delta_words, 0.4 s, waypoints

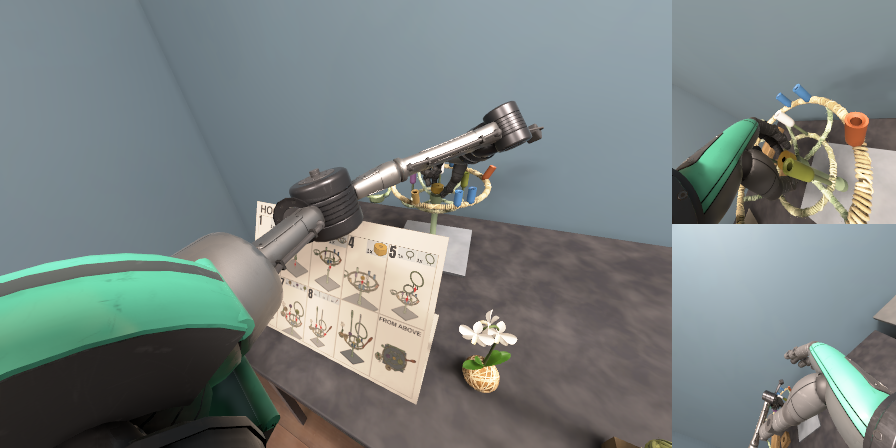R 431 -14 -1, -58 -4 81, 81 5 58, 96, tips 15 -12 123, 21 106 124, 4 106 125, -13 107 122, -28 104 102. L 214 316 554, -20 97 15, 26 20 -94, 36, tips 15 -22 124, 24 -73 126, 6 -73 125, -10 -40 65, -22 -40 58. Base. Head 48 28. Camera 520, -9 57 81, 99 16 0

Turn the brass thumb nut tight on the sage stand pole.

R left 1 up 1 tipaway 0 L left 1 near 1 ccw 1 close 1t500499501i500503500m501503500r500500501l501500502 B500500501 E500500
